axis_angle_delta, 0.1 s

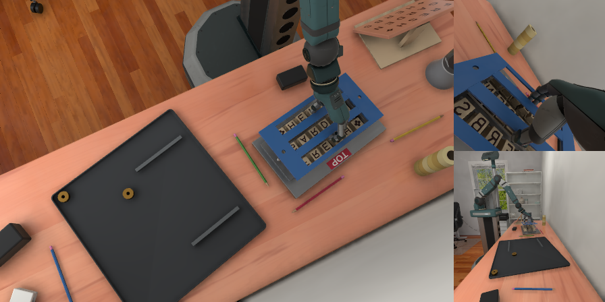R 78 582 849, 17 2 -98, -19 98 -1, 68, tips 15 6 125, 21 89 126, 4 90 125. Base. Camera 454 768 1849, -10 -22 -97, -90 44 0

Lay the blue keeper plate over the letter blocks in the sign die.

position: 0.0 0.0 -0.1; gripper: 5.4; thumb: 0.1 2.8 -0.3; index: 0.0 -1.7 -0.1; middle: 0.0 -1.1 -0.1
base: 0.0 0.0 0.0
